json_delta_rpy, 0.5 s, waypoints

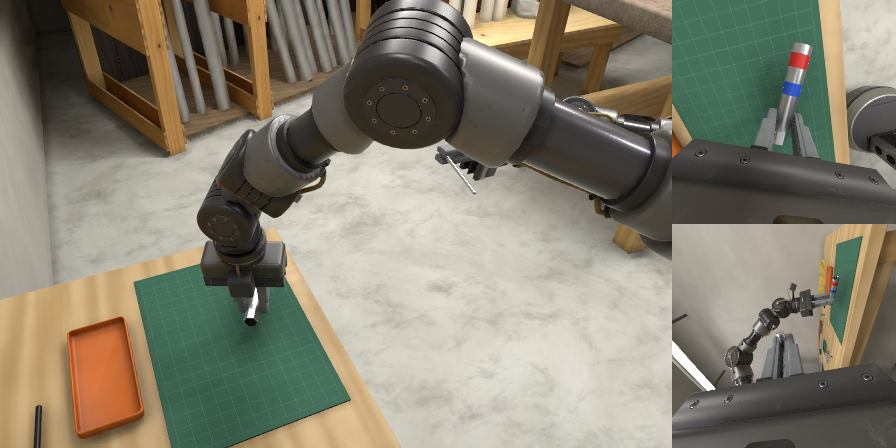R 532 308 180, -14 98 14, 8 15 -99, 5. L 465 672 44, 14 -8 -99, -44 -90 1, 22. Camera -138 801 668, 72 -32 -61, -40 -91 0

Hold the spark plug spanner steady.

{"right": {"position": {"x": -0.7, "y": -0.8, "z": 0.7}, "grip": 0.00}, "left": {"position": {"x": -37.2, "y": -113.0, "z": 40.3}, "rotation": {"roll": -9.8, "pitch": -10.7, "yaw": -27.2}, "grip": 0.00}}
